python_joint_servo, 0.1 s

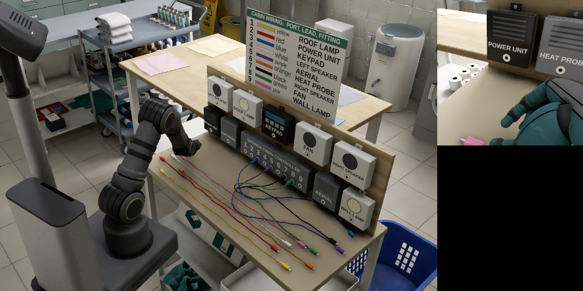R joints 3 34 16 114 -19 -19 56, 561 166 58, 18 61 -77, 96 -27 1, 8, tips 12 25 104, 13 54 106, 6 37 62. Torso joints 574. Base. Camera -546 -762 1054, 68 48 -56, 57 -82 -1
arm.servo_j([0.057, 0.600, 0.275, 1.984, -0.326, -0.323, 0.971])
arm.gripper.move(0.008)
arm.move_thumb(0.012, 0.025, 0.104)
arm.move_index(0.013, 0.054, 0.106)
arm.move_middle(0.006, 0.037, 0.062)
torso.move(0.574)
base.move(0.000, 0.000, 0.000)

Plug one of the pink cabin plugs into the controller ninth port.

arm.servo_j([0.056, 0.674, 0.268, 1.949, -0.342, -0.354, 0.958])
arm.move_thumb(0.013, 0.025, 0.104)
